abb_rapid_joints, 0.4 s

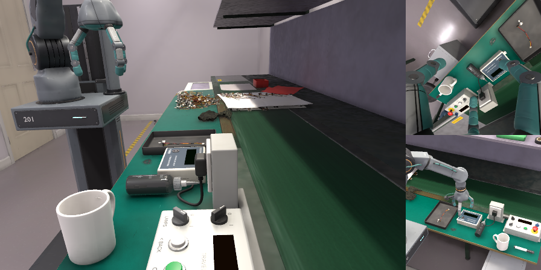R joints -44 20 106 -18 63 -77, 381 309 290, 0 -1 -100, -24 97 -1, 107, tips 0 -64 147, 52 30 147, -52 30 147. Torso joints 536. Camera 1026 546 321, -95 -2 -31, -1 100 -4
MoveAbsJ [-44.0,20.3,105.7,-17.6,63.4,-76.6], vmax, fine, tool0;
g_MoveTo 107.0;
Set_thumb [0.0,-64.2,146.6];
Set_index [52.0,30.3,146.7];
Set_middle [-52.0,30.3,146.7];
Set_torso [535.5];

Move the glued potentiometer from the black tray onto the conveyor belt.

MoveAbsJ [-56.3,22.3,118.8,-12.1,45.2,-80.1], vmax, fine, tool0;
g_MoveTo 76.7;
Set_thumb [0.0,-52.1,146.4];
Set_index [35.8,20.7,146.5];
Set_middle [-35.8,20.7,146.5];
